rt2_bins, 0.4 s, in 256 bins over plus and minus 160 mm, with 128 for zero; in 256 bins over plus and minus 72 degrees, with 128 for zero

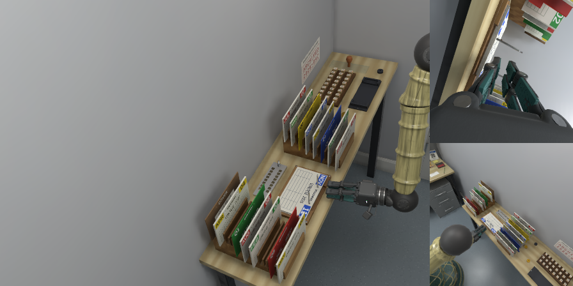R 679 -155 62, 98 15 -9, 6 18 98, 15. Base. Camera 367 791 1317, 46 -55 -70, -85 -49 -17

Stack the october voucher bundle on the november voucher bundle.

0 139 98 166 92 135 168 221 128 128 128
